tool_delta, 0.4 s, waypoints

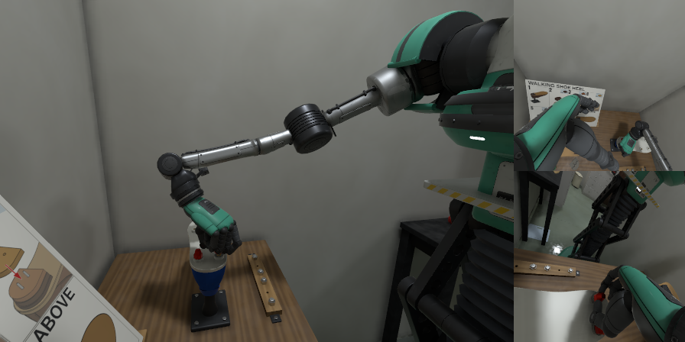R -79 318 498, 0 100 0, 94 1 -33, 5, tips 18 32 107, 18 60 108, 7 45 64, -10 42 57, -22 41 52. L -37 -151 229, -13 68 72, 85 -29 43, 96, tips 15 12 123, 21 -106 124, 4 -106 125, -13 -107 122, -28 -104 102. Base. Camera 494, 1 24 97, 100 -2 0

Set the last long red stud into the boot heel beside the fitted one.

R500500507500500502495t500503499i501495498m500500500r500499501l500500500 L500500500
